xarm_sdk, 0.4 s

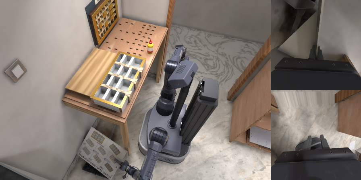R -28 -495 618, -34 -3 -94, -93 16 33, 31. L 389 363 165, 95 -31 5, 11 49 87, 3. Base. Camera 85 693 1879, 16 -54 -83, -96 -27 -2
right.set_servo_cartesian([-28.0, -494.7, 617.6, 160.4, -4.8, -98.0])
right.set_gripper_position(240)
left.set_servo_cartesian([389.4, 362.7, 165.4, 86.7, 29.8, 70.3])
left.set_gripper_position(22)
base.move(0.0, 0.0, 0.0)

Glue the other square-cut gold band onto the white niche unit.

right.set_servo_cartesian([-28.2, -494.6, 617.7, 160.5, -4.8, -98.0])
left.set_servo_cartesian([384.3, 365.8, 178.0, 86.4, 30.0, 70.2])
left.set_gripper_position(0)
base.move(0.0, -0.1, 0.0)
